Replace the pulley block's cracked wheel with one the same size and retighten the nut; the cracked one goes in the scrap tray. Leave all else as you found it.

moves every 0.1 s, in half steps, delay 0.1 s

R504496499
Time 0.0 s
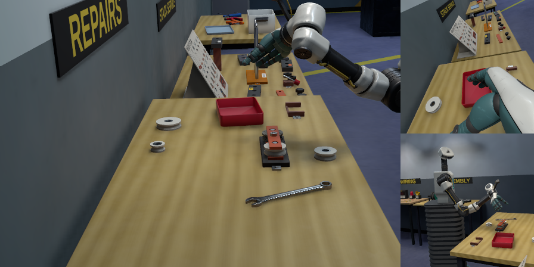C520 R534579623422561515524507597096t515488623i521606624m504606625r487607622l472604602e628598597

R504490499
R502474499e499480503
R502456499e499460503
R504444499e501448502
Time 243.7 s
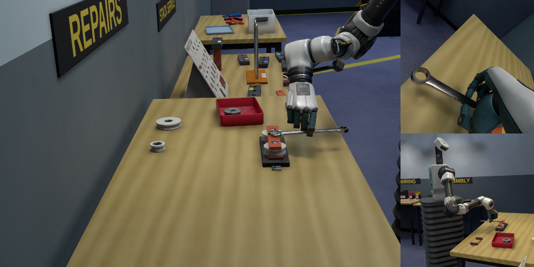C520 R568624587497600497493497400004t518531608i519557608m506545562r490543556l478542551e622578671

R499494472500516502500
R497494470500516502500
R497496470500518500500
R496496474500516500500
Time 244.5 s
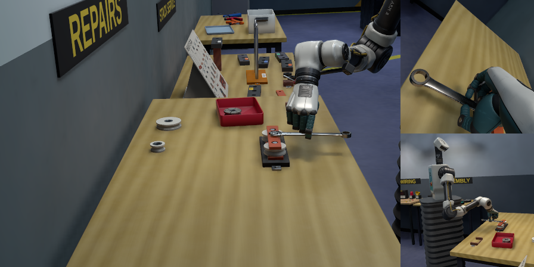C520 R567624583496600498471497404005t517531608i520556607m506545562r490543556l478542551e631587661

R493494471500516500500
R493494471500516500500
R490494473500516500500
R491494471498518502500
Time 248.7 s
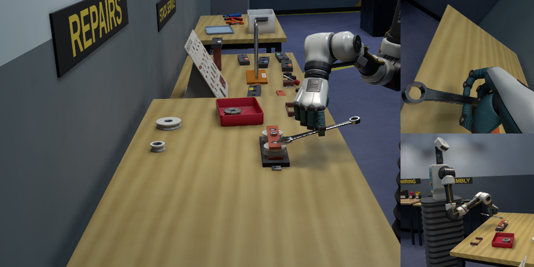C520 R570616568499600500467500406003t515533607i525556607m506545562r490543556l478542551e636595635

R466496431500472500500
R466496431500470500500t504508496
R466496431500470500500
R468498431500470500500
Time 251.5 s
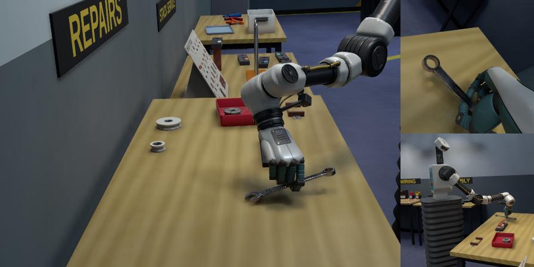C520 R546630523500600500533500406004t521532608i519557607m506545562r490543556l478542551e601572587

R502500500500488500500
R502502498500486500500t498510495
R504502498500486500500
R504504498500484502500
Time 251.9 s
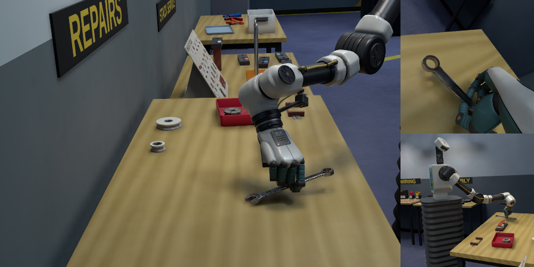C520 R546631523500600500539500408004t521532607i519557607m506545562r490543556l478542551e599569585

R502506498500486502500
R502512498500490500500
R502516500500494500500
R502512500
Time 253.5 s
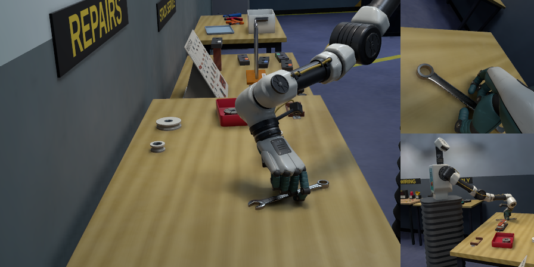C520 R546635522500600500549500413019t518522606i517570607m506543567r490541558l478540553e595563582

Rt498496500m500500505r500501505l501499504
Rt499501499i500499500m500501504r500499506l501499505
Rt500507499i500495499m500501500r500500503l500500502
Rt501512498i501491497m500500497r500500498l500501498
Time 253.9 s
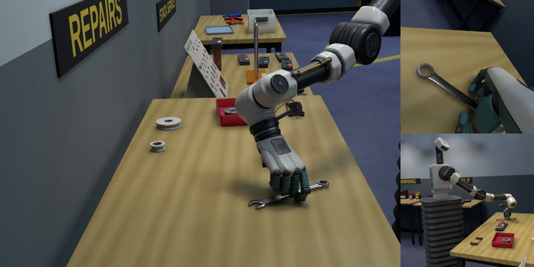C520 R546635522500600500549500413023t516519606i517570607m506543573r490541565l479539559e595563582

R502488500t501511498i501491497r500500497l501500497
R502472500t501510498i501493498m500500497r500500497l501501497
R504454500t500495502i499507503m500500502r500499503l500500502
R504436500m500500505r500499503l500500504
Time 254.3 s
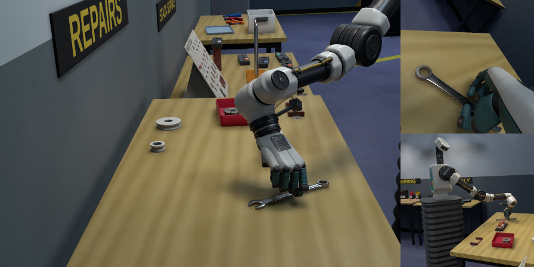C520 R546632522500600500549500413005t517532604i518561604m506543569r490541562l479540556e596564582

R504420500r500500504
R502408500
R502408500
R502418500
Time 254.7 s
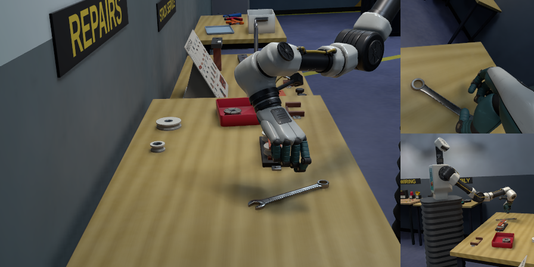C520 R546616523499600500549500413018t517523607i517570608m506543575r490540566l479539560e598568584

R504442500
R504468500
hold
hold
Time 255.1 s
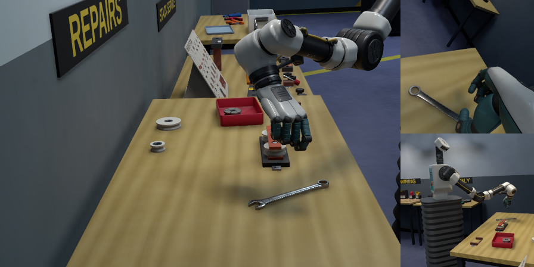C520 R546607523500600500549500413018t517523607i517570608m506543575r490540566l479539560e598567584

hold
hold
hold
hold
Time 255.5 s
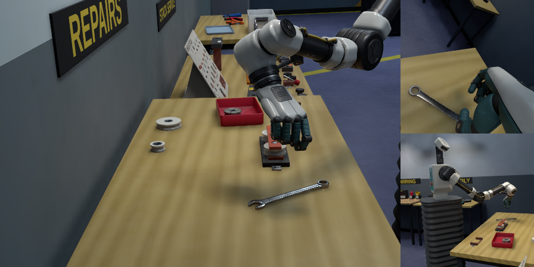C520 R546607523500600500549500413018t517523607i517570608m506543575r490540566l479539560e598567584

hold
hold
hold
hold
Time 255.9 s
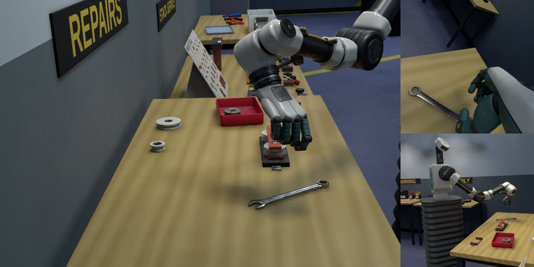C520 R546607523500600500549500413018t517523607i517570608m506543575r490540566l479539560e598567584

done
